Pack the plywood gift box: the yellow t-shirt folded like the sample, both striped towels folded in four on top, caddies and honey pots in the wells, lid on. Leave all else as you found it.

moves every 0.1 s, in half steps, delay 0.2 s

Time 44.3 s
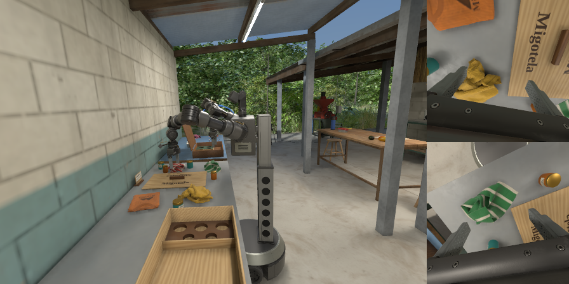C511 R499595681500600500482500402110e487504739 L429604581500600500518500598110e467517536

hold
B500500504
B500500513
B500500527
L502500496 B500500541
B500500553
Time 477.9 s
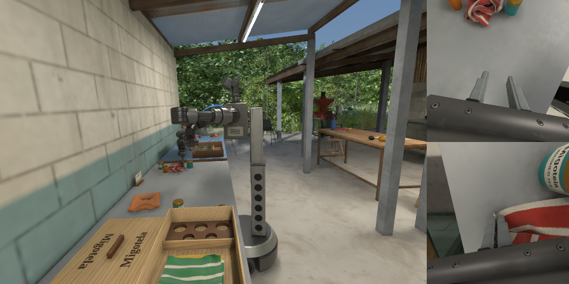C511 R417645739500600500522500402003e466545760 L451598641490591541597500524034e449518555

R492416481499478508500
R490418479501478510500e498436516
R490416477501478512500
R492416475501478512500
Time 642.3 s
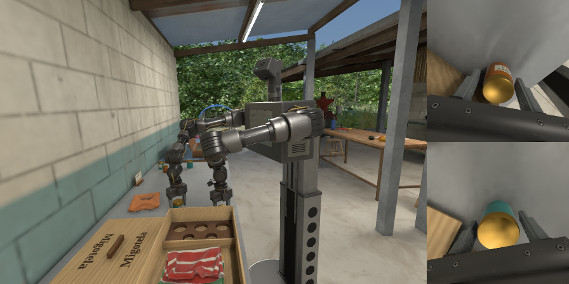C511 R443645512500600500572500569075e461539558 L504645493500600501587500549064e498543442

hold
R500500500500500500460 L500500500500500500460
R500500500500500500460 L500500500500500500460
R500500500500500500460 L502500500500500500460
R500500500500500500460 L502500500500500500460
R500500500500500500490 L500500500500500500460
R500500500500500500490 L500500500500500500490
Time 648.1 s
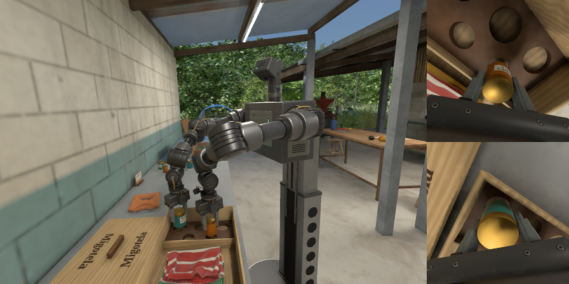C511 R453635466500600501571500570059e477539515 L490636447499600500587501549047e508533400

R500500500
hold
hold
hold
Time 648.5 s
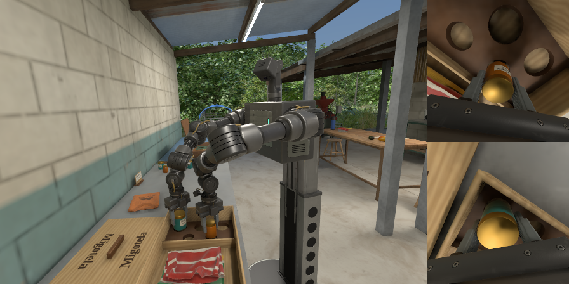C511 R453637466500600501571500570059e478540515 L490637447499600500587501549047e508534400

R498502502498502500500 L500500500500502498500
R498504502 L500504502
R498508502 L502508502
R500508502 L502508502
R500508500 L502508500
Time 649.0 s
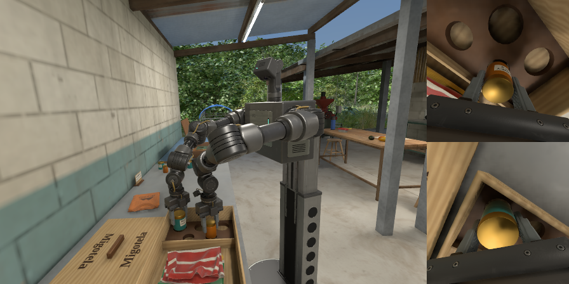C511 R452638466500600500572500569059e477540516 L490638448500600500587500548047e508534401

R502508500 L500508500
R502508500 L500508500
R502510502 L500508500
R500508500 L502508500
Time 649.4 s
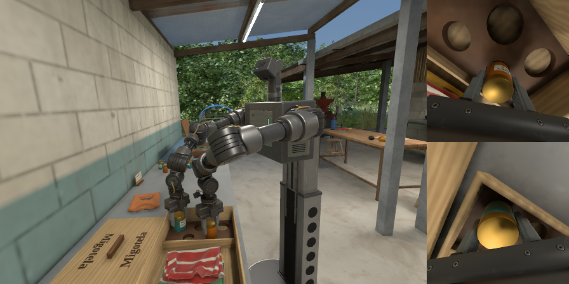C511 R452639466500600500572500569059e478542515 L490640447500600500588500548047e508536401

R500508500 L502508500
R500508500 L500508500
R500508500 L500508500
R500508500 L500508502
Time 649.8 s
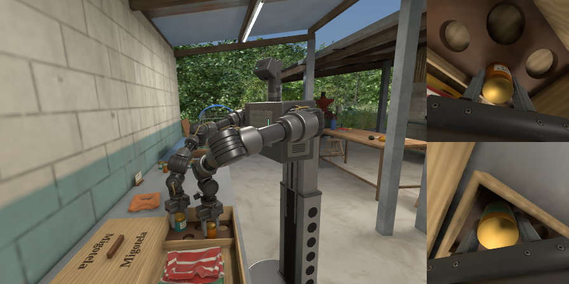C511 R452641466500600500572500569059e479543515 L490642447500600500587500548047e508537401

R500508500 L500508502
R502508500 L500508500
R502508500 L500508500
R500498500 L500498500
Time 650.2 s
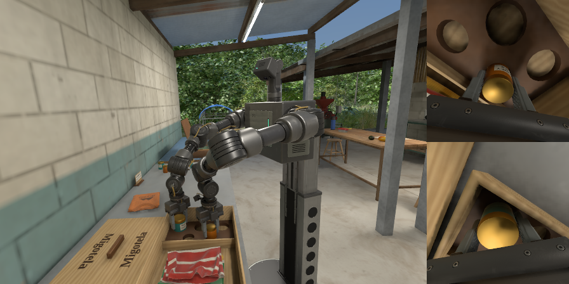C511 R452643466500600500572500569059e479544514 L490643448500600500587500548047e508538402

hold
L500498500
R502500500
hold
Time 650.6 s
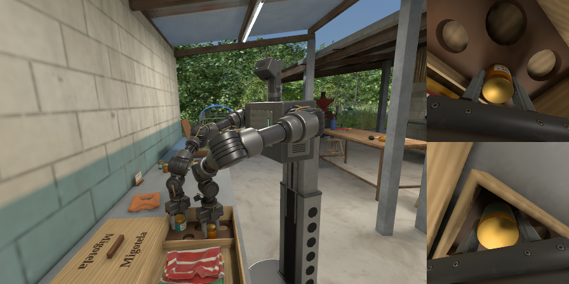C511 R452643466499600500572501569059e479544514 L490643447500600500587500548047e508538401

hold
R500500500500500500510 L500500500500500500510
R500500500500500498509
hold
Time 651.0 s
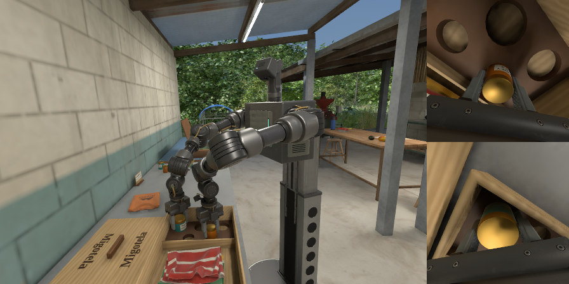C511 R452643466500600500572501569059e479544514 L490643447500600500587500548047e508538401

hold
L502500500
hold
hold
hold
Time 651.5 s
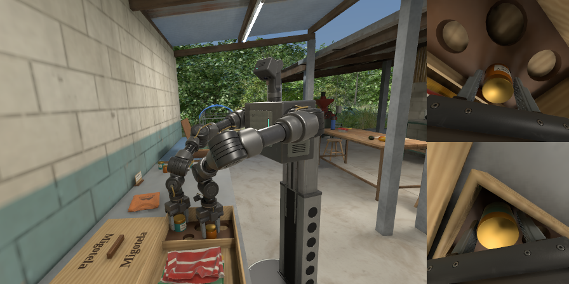C511 R452643466500600500572500569068e480545514 L490643447500600500587500548057e508538401

R500488500 L500488500
R500474502 L500474500
R500454502 L500458500
R500444502 L500446500
R500436500500500502500 L500440500
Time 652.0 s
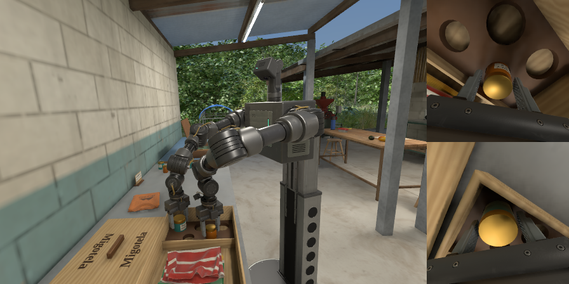C511 R452639466500600500572500569068e478541515 L490639447500600500588500548057e509536401

R500436500500498502503 L500438502500500500503
R502438504 L498440502
R503440510500500498504 L495438506500500500507e500448500
R502440516 L493438507
